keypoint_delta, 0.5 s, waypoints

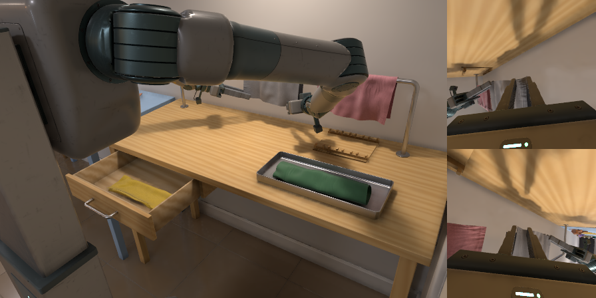R 241 503 1234, -15 37 92, -99 0 -16, 29. L 63 491 1373, 92 37 11, -12 0 99, 29. Base. Camera 1419, -4 48 88, 100 8 0

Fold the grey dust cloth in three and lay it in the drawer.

R500500500485499497515499502 L500500500502499485498499515 B500500500
